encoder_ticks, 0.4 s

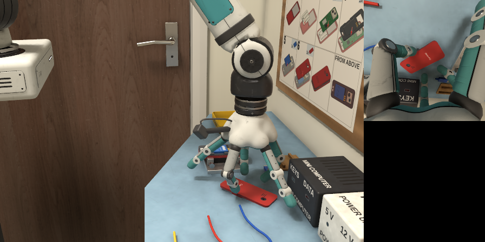R joints 27 48 95 0 37 -64, 563 -252 25, 0 0 -100, 80 60 0, 62, tips 0 -39 141, 113 -37 129, 23 32 141, -23 32 141, -112 -36 130. Torso joints 703. Camera 301 -857 400, 20 91 -35, 98 -21 -1
2351,2593,3133,2047,2465,1323,62,0,-39,141,113,-37,129,23,32,141,-23,32,141,-112,-36,130,703

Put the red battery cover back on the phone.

2351,2613,3127,2047,2450,1323,62,0,-39,141,113,-37,128,23,32,141,-23,32,141,-114,-37,128,703
